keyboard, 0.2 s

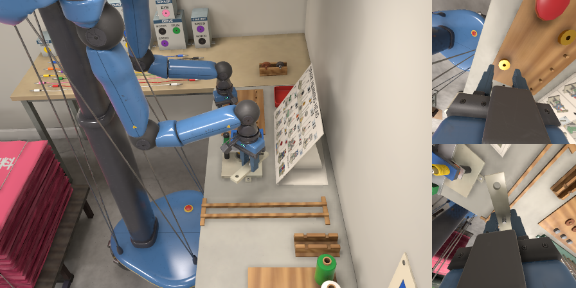R 23 971 897, 0 100 0, 72 -1 -69, 30. L -56 1107 1328, 0 100 0, 97 0 24, 43. Base. Camera 1175, -6 69 72, 100 9 0

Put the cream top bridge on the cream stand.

R> r19 w44 q8 x12
